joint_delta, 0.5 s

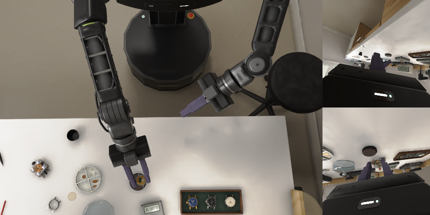R joints 0 62 15 46 -33 31 0, 862 -105 64, 70 20 -68, -27 96 0, 34. L joints -3 33 -4 92 50 41 -102, 656 38 95, 38 -72 -58, 88 47 0, 0. Torso joints 528. Camera 828 -31 881, -23 -1 -97, 1 100 -1

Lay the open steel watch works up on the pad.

R508518493484500492503494 L500499500501500500500501
